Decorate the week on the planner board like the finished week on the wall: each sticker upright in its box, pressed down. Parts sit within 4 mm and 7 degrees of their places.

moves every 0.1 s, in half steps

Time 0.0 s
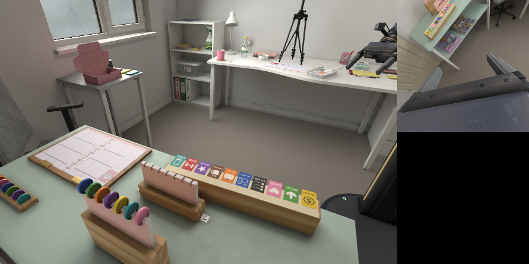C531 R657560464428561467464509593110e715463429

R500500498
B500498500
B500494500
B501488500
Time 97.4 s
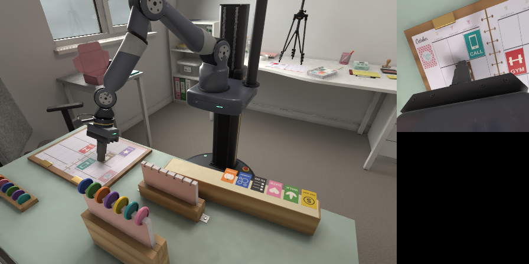C531 R406624401482593468412499547000e455502453

R500494500
R504480498
R524470494498498499500
R546466490498496499540
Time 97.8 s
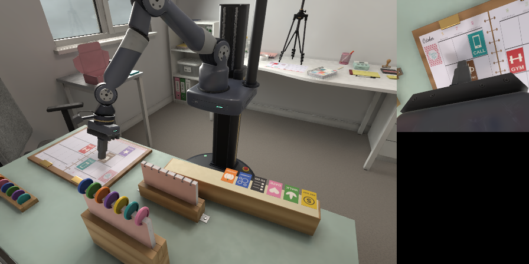C531 R408620400483593468412500547000e457499453

R571462482497496500540
R590456475494494500539
R602454472492492501500
R600454473490492502500
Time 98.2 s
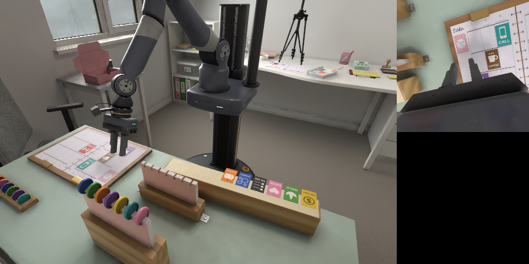C531 R426611395484592464410501543030e468489453

R597456474489492504500
R597458474488494505500
R599460475485498505500
R600460473483500507500
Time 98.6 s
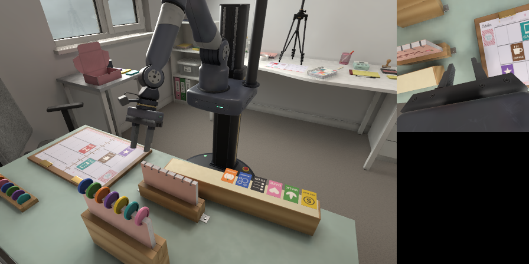C531 R451601388481586453408502539042e483480454

R599464475482504508500
R600468473482508508500
R603478473482512511500
R603488473485516511500
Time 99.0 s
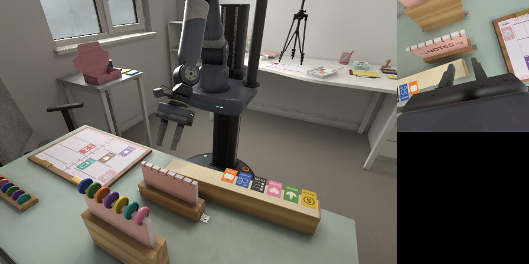C531 R473596382471578444411499546042e498475453

R600502476488512508500
R602512475488508508500
R602518472489502506500
R602520472492496503500
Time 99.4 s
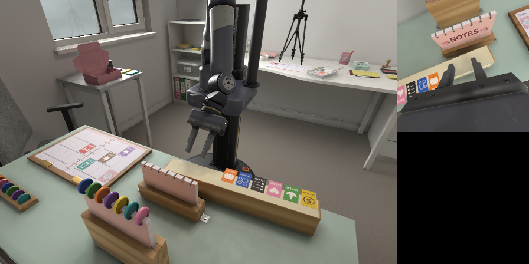C531 R496599376464571440413498550042e514479446

R603520473492490503500
R602522477493488502500
R583518484494488500500
R560512492496490499500
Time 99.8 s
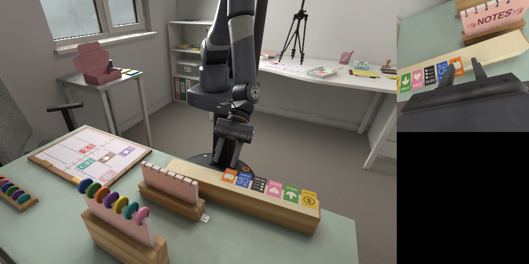C531 R516603371468568434410499543042e527485441

R538506496496494499500
R521502497498496499500
R508502499
R504500501500498500500
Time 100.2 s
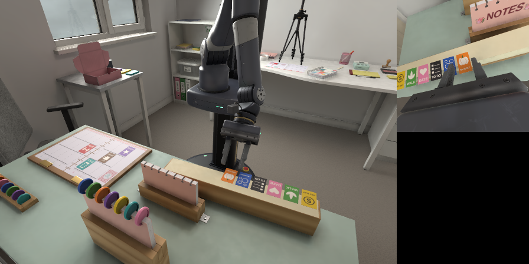C531 R521604371470567432409500541042e531486440

hold
hold
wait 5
R497500503
hold
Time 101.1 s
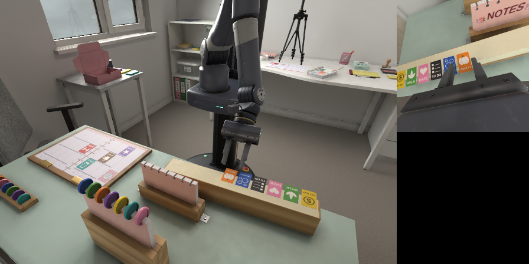C531 R521604371470567432408500540042e531486440

hold
R499498502
hold
R499500502
R499508502
R499516502
R497520503
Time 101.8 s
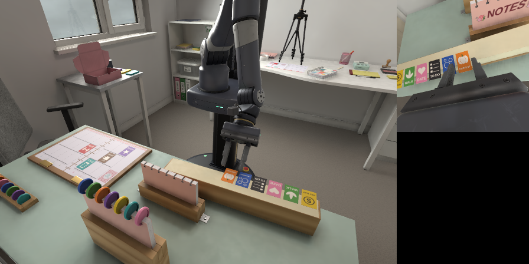C531 R521606371470567432409500540042e531488439

R497516503
R497510503
hold
hold
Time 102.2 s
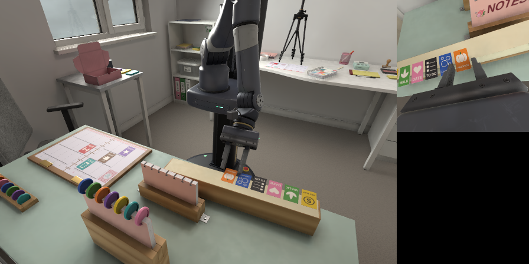C531 R520609371470567432408500540042e531490437

hold
R500504500
R500508500
R500508500
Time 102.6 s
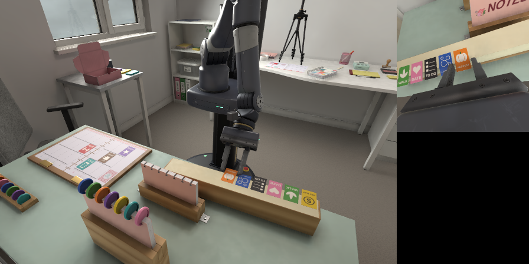C531 R520610371470567432408500540042e532491437

R499506502
hold
hold
R500498503500500500484
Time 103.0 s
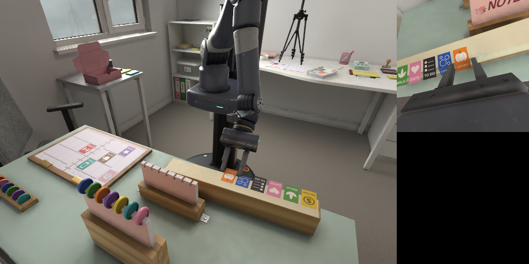C531 R520611371470567432409500540042e532491436

hold
hold
hold
R499498502
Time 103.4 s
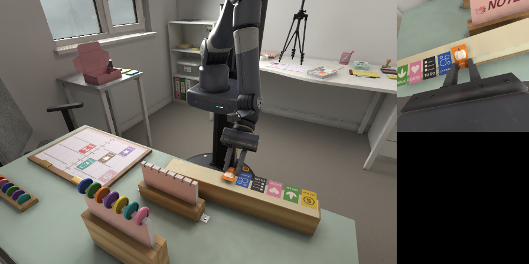C531 R520611371470567432409500540026e532491436

hold
hold
hold
R499498502497500500500
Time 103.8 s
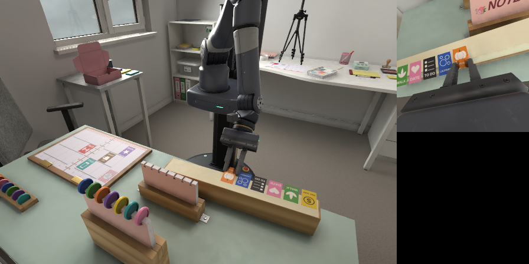C531 R520611371470567432409500540026e532491436

hold
hold
R499494502
R499488502501500498500
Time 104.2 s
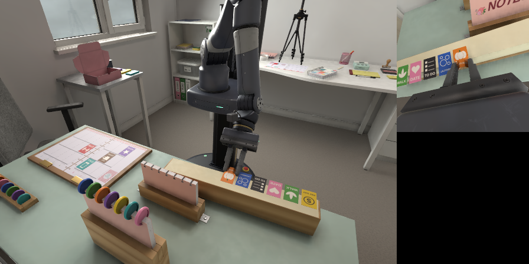C531 R520610371470566431408500540026e532491436

R500478503
R500468503
R499462502
R497462503
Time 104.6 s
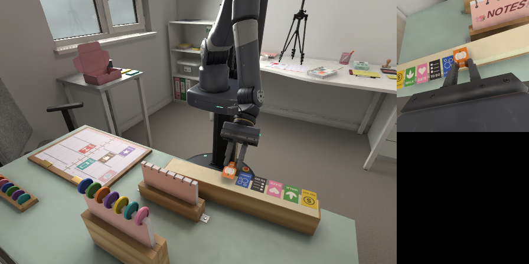C531 R520604371470567432408500540026e531486440

R499470502
R499478502
R499488502
hold
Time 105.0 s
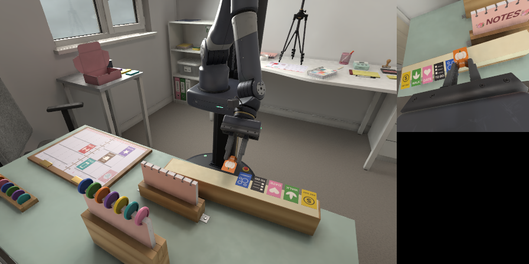C531 R520600371470567432408500540026e530483443

hold
R477496514504502501500
R451492526510504504500
R422490535513504503500
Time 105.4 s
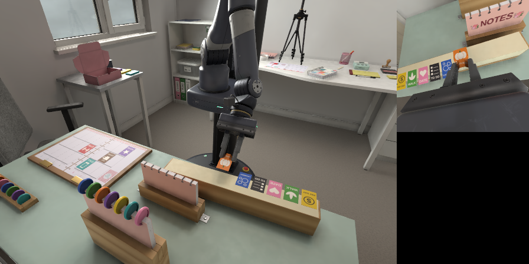C531 R515599373468569435409498542026e527481445

R406492538516506503500
R398494535514508505500
R394498530513506503500
R394500527511506502500
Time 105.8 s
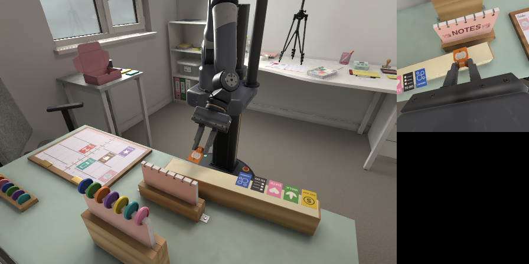C531 R494598381464575444411491545026e514477448

R395502526509506502500
R395504526509506502500
R393506526509506502500
R395508526506504500500
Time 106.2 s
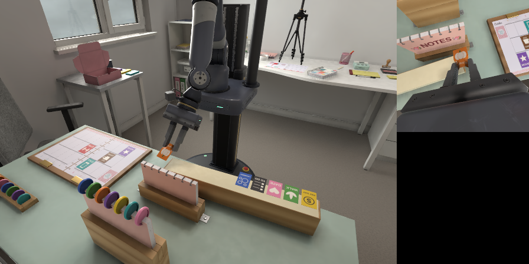C531 R470599386461578451413486548026e502477450

R397510527507504498500
R398510528507504498500
R399510531504504498500
R398512535503504497500
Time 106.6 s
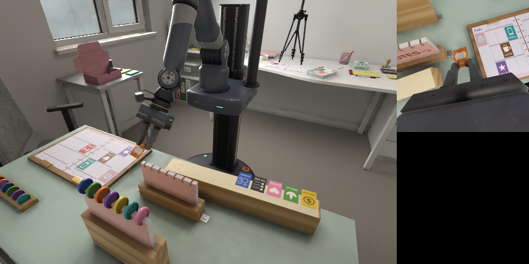C531 R448601392461581455414486549026e488479452

R401514538503502497500
R405512539501502496500
R404514543502502494500
R408516545500502494500
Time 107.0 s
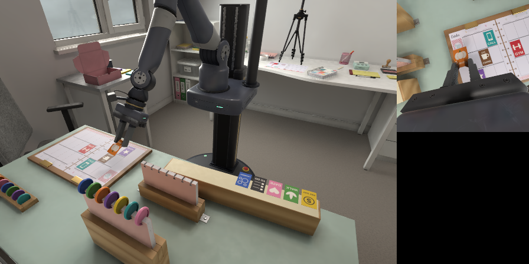C531 R426605401464583457414488550026e474482457

R410516546498500493500
R411516547497498495500
R410518551497500495500
R411518553495500493500
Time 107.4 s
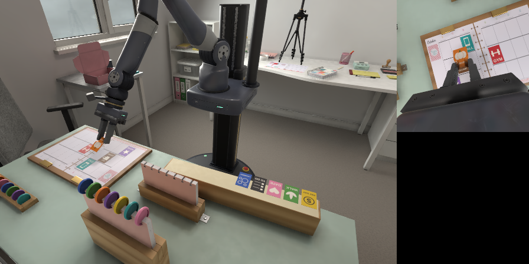C531 R406609411468584456414493550026e460488463

R414518553494498492500
R413518554492496493500
R414520553491496498500
R414522553492498501500
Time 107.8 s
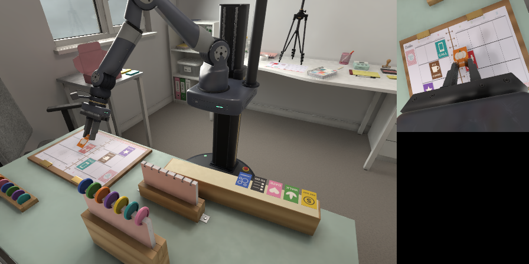C531 R386613423473583451412500548026e447496472

R417524550492498503500
R433520540493498505500
R452516530495500506500
R471508518
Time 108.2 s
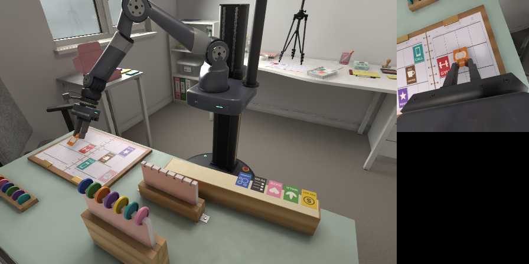C531 R371618432472579446412500547026e438505479

R484504510497500503500
R492502506
R496500505
hold
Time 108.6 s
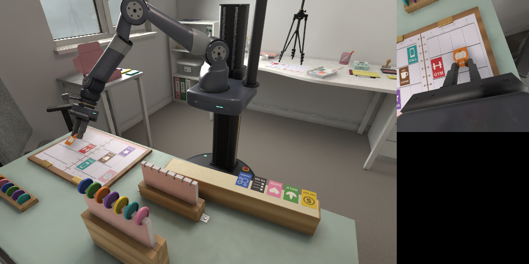C531 R368619433471578445412500547026e436507480

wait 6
R503498500
hold
hold
hold
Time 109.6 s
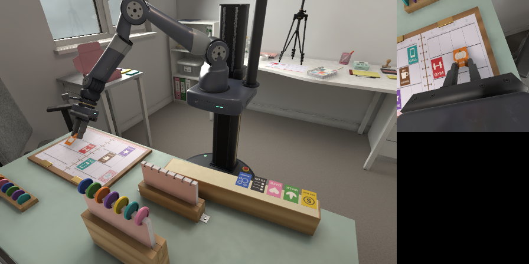C531 R369619433471578445412500547026e436507480

R504510501499502502500
R504518501
R504516501499500502500
R502508501
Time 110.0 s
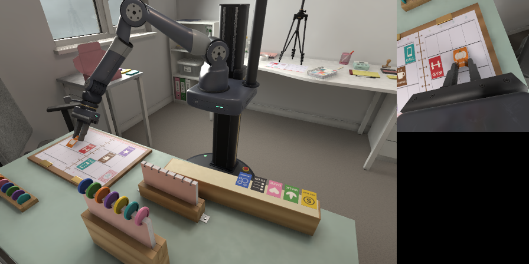C531 R369622433469578445412499548026e435509480

R502502501
hold
hold
R502498501500500500516
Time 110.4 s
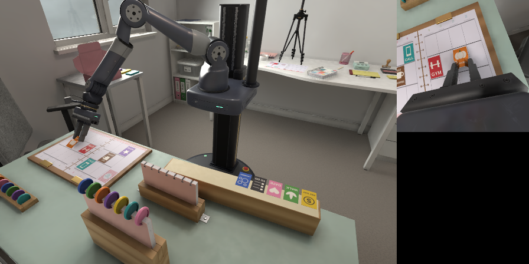C531 R369623433469578445412499548026e435509480

hold
hold
hold
R501498498
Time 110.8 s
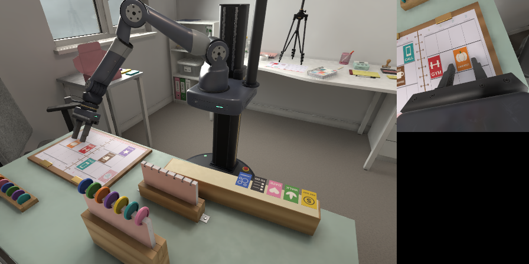C531 R369623433469578445412499548042e435509480

hold
R502496501
R502490501
R502488501
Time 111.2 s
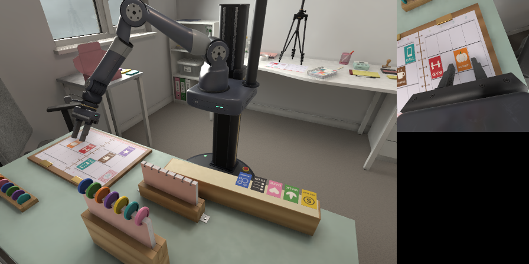C531 R369621433469578445412499548042e436509480

hold
hold
hold
R500496497500500500460
R497494495500500500460
